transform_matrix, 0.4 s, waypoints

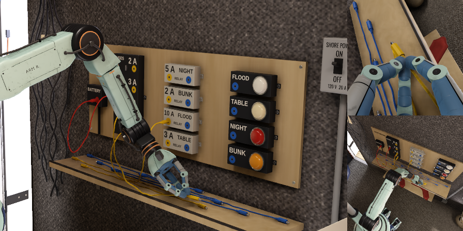R 589 -70 49, 32 -68 -67, -44 52 -73, 0, tips 0 -6 149, 6 4 149, -7 3 149. Base. Camera -320 -1475 583, 52 84 -18, 85 -52 2
matrix: -0.839 -0.442 0.316 0.589 -0.526 0.516 -0.676 -0.070 0.135 -0.734 -0.666 0.049; gripper: 0.000; thumb: 0.000 -0.006 0.149; index: 0.006 0.004 0.149; middle: -0.007 0.003 0.149
base: 0.000 0.000 0.000

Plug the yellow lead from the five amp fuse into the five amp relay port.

matrix: -0.763 -0.517 0.388 0.569 -0.621 0.416 -0.664 -0.048 0.182 -0.748 -0.639 0.100; gripper: 0.054; thumb: 0.000 0.034 0.116; index: -0.038 -0.021 0.098; middle: 0.037 -0.021 0.098
